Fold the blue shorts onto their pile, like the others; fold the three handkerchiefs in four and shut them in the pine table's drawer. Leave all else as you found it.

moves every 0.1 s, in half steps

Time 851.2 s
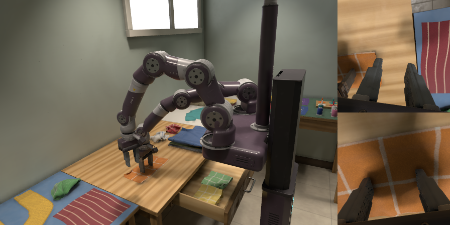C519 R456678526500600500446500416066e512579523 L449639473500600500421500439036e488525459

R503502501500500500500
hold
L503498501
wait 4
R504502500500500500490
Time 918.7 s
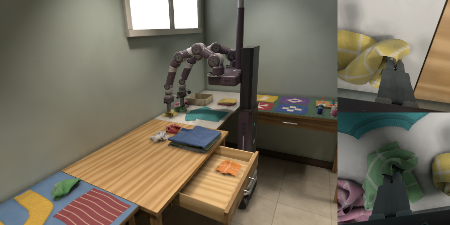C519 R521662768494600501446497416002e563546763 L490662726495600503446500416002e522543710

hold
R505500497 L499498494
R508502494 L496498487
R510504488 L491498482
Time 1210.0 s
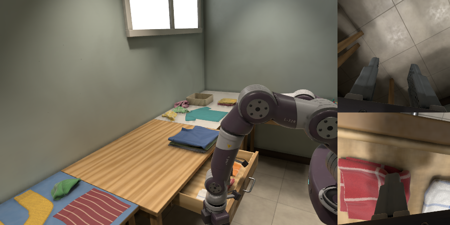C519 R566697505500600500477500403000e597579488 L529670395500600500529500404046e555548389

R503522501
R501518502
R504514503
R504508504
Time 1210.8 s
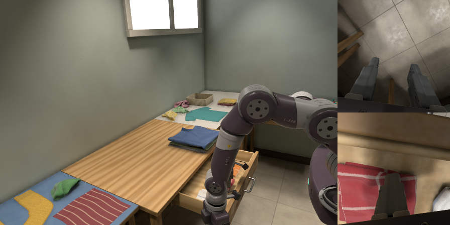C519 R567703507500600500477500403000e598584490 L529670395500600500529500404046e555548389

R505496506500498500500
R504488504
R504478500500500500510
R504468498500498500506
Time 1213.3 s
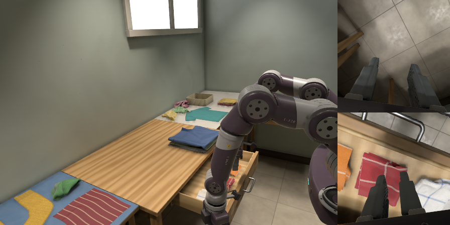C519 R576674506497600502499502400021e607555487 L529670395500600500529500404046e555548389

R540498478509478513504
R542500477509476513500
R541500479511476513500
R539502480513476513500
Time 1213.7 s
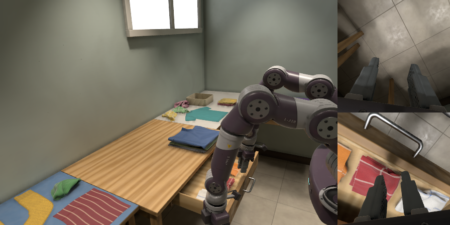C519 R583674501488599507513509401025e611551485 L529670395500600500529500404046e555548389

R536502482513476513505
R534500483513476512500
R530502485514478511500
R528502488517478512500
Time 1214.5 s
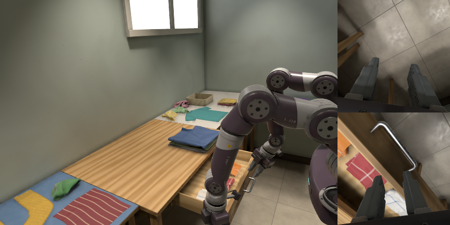C519 R596676495464591522543537418030e614554484 L529670395500600500529500404046e555548389

R520512495521482514500
R518514496520482513500
R517516498521482512500
R517518498524484513500
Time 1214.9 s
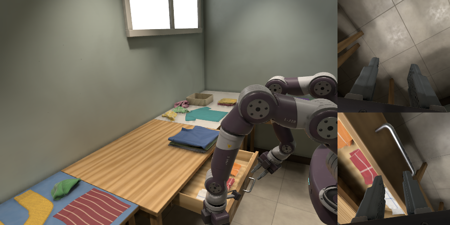C519 R599679494452583530550553432030e613564486 L529670395500600500529500404046e555548389

R515518499524484513500
R511520499523484511500
R509522500525486510500
R507522501523488511500e496570504 Le498500501
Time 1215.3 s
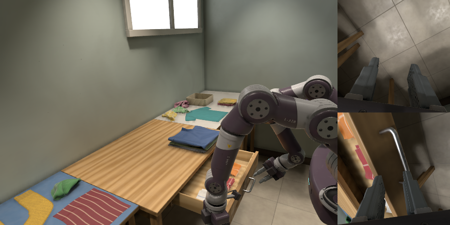C519 R601684494442572538552569449030e613579487 L529670395500600500529500404046e555548389

R504522503521488510500
R502524504518492509500
R501526502515494508500
R501526502511496508500
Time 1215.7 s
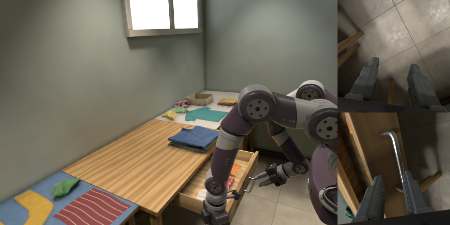C519 R602689495435562543550578463030e613592488 L529670395500600500529500404046e554548389

R501524502508496507500
R501518502507496505500
R501512502
R500504500503500501500
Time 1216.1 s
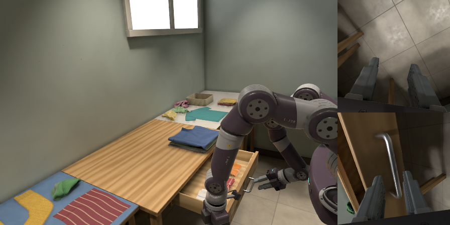C519 R601694495431558544548582468030e615600488 L529670395500600500529500404046e554548389

hold
hold
hold
R497502504
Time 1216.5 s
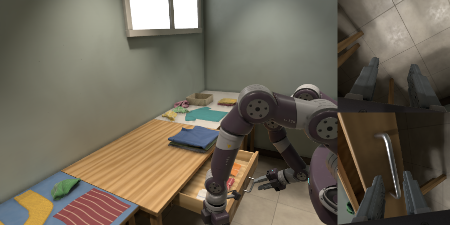C519 R601694495431557545548582469030e615600488 L529670395500600500529500404046e554548389

R492506506
R487512509
R485514510
R483516511
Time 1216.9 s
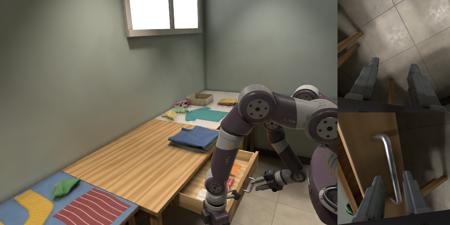C519 R598696497431557545548582469030e614601488 L529670395500600500529500404046e554548389

R483514511
R485512510
R488510508
R490508507
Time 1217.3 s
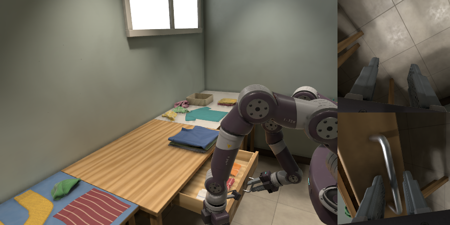C519 R595700500431557545548582469030e613603488 L529670395500600500529500404046e554548389

R494506505
hold
hold
R502498499
hold
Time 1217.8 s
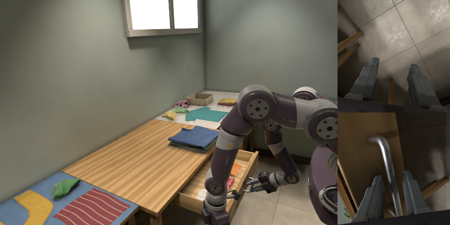C519 R594701500431557545548582469030e613603488 L529670395500600500529500404046e554548389

R502498499500500500484
hold
hold
hold
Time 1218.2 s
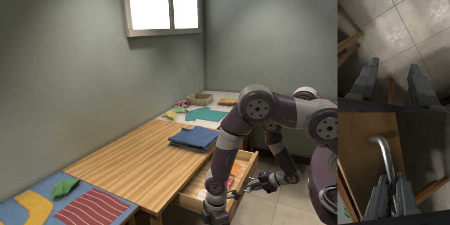C519 R594700500432557545548582469014e613603488 L529670395500600500529500404046e554548389

R500500500500500500486
hold
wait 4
R498500501
R496500504
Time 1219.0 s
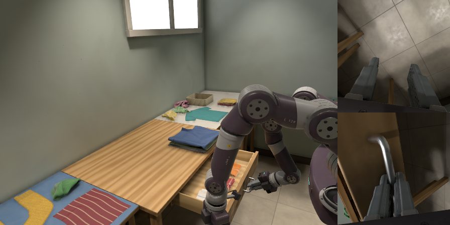C519 R594700500432557545548582469010e613603488 L529670395500600500529500404046e554548389

R488500508
R483500511
R480500514
R477498516
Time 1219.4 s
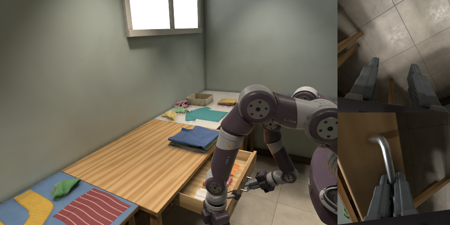C519 R591700502432558545548582469010e612602488 L529670395500600500529500404046e554548389

R473500518
R470500520
R466500521
R463498525
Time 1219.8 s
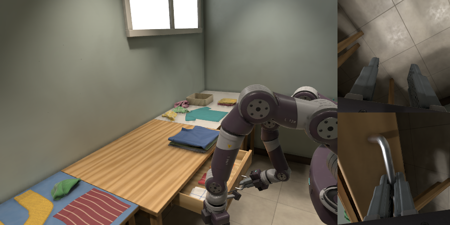C519 R584700506432558545549582469010e611600489 L529670395500600500529500404046e554548389

R462500526
R458500528
R458498528
R458498528
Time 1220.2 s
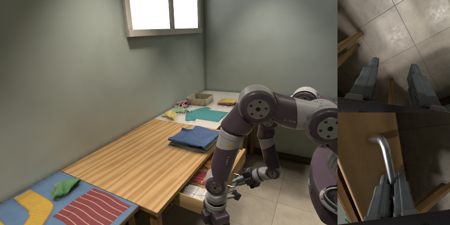C519 R576700512432558545549582469010e609598490 L529670395500600500529500404046e554548389

R454498530
R454498530
R456498529
R456498529
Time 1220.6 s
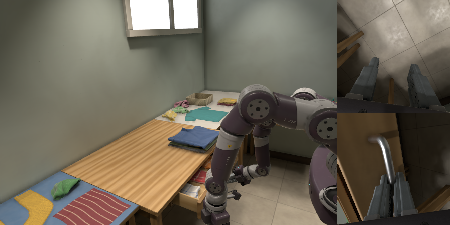C519 R566700519432558545549582469010e607598491 L529670395500600500529500404046e554548389

R456498529
R456498529
R458498528
R460498527
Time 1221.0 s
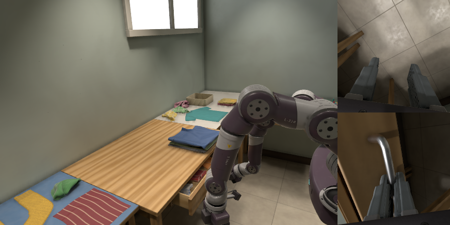C519 R557700524432558545549582469010e606599491 L529670395500600500529500404046e554548389

R462500526499500503500
R463500525
R465500524
R467500523
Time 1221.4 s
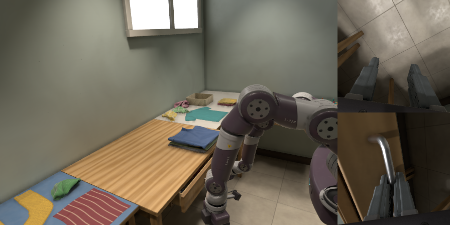C519 R548700530432557545548582469010e605601492 L529670395500600500529500404046e554548389

R470500520
R473500518
R477500516
R479498515
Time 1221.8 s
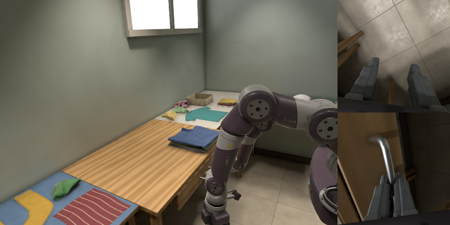C519 R542700534432557545548582469010e604603493 L529670395500600500529500404046e554548389

R480500514
R482500513
R489500510
R492500506
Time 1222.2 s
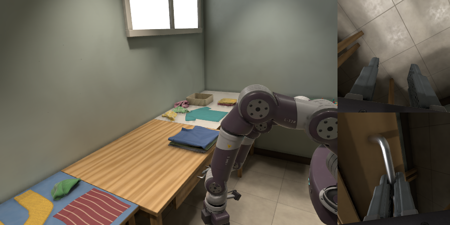C519 R539700536431557545548582469010e604605493 L529670395500600500529500404046e554548389

hold
hold
hold
R499500503
R497500504
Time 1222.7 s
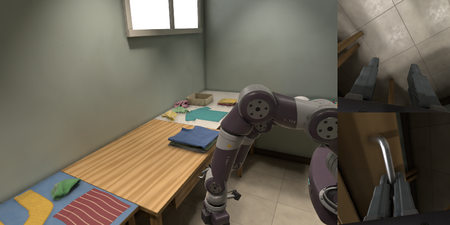C519 R538700536431557545548582469010e604605493 L529670395500600500529500404046e554548389

R496500504
R494500505
R494500505
R494500505
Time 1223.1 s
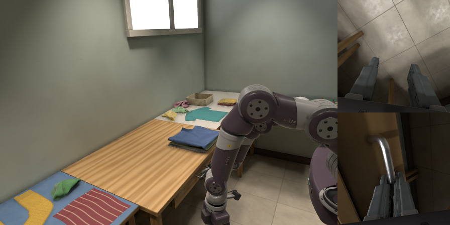C519 R537700537431557545548582469010e604605493 L529670395500600500529500404046e554548389

R494500505
R494500505
R496500504
R494500505
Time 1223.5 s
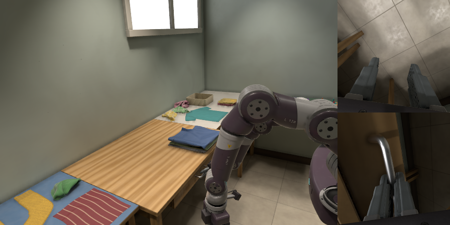C519 R537700538431557545548582469010e604606493 L529670395500600500529500404046e554548389

hold
hold
hold
R497500504
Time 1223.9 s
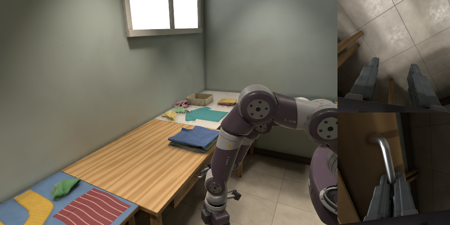C519 R537700538431557545548582469010e604606493 L529670395500600500529500404046e554548389

R499500503500500500516
R501498502
hold
hold
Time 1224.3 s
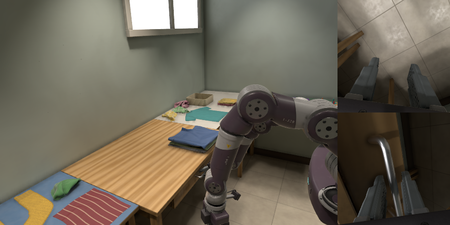C519 R536701538432558545549582469026e604606493 L529670396500600500529500404046e554548389

hold
R502498499
hold
hold
hold
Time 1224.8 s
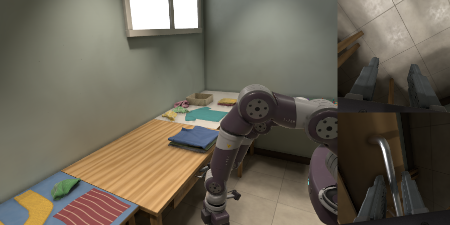C519 R536700538432558545549582469026e604606493 L529670395500600500529500404046e554548389

R505496497
R508494494
R513488491
R517484489
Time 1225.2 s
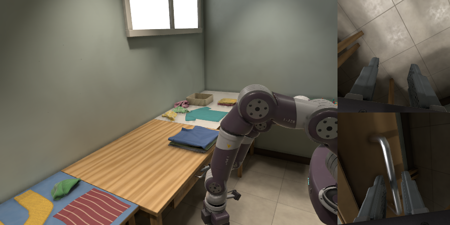C519 R538699537431558545548582469026e604604493 L529670395500600500529500404046e554548389

R521482487
R522480487500500500503
R526480485
R528478484498500501510
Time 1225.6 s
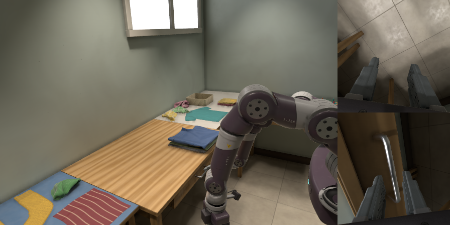C519 R543695533432558545549582469037e604597493 L529670395500600500529500404046e554548389

R530474483
R530470480499500498509
R534468479498500496500
R538466477498500496508
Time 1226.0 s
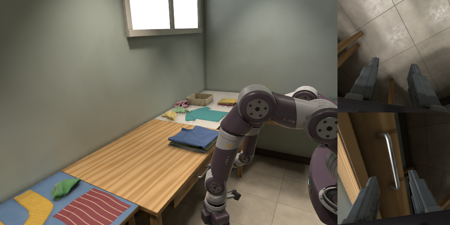C519 R549689529432559544549581468046e605588492 L529670395500600500529500404046e554548389

R539462476498500496500
R541458475498500496508
R545454473
R547450470498500496509
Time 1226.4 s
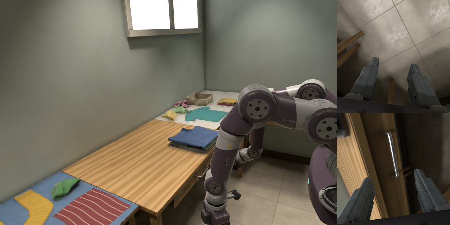C519 R560679523434561543552579467071e608577491 L529670395500600500529500404046e554548389

R549448469
R549448469496500497506
R548450471
R543454474499500498503
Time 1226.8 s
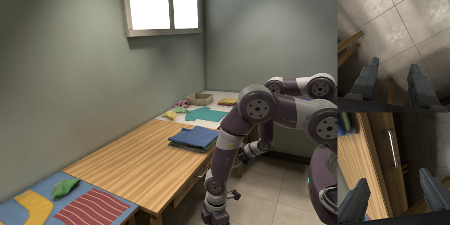C519 R570668516435563542553577465080e613564488 L529670395500600500529500404046e554548389

R534464479499500498500
R524476486
R513488494
hold
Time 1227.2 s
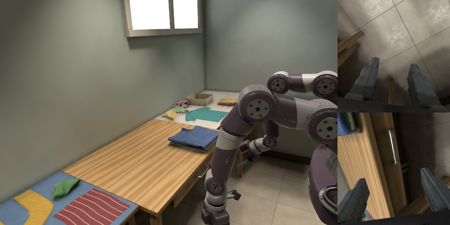C519 R574663513435564542554577465080e616557486 L529670395500600500529500404046e554548389

hold
hold
hold
hold
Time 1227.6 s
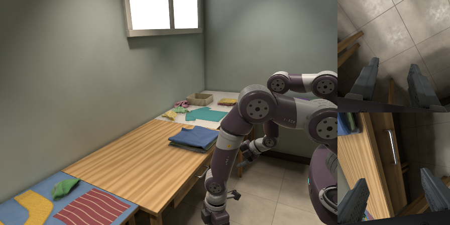C519 R574664513435564542554577465080e616557486 L529670395500600500529500404046e554548389

hold
hold
hold
hold
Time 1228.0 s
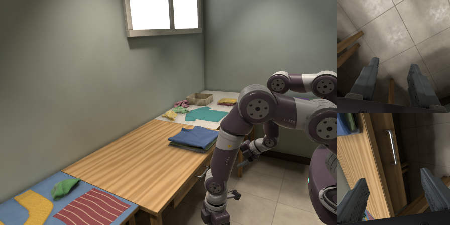C519 R574664513435564542554577465080e616557486 L529670395500600500529500404046e554548389

done
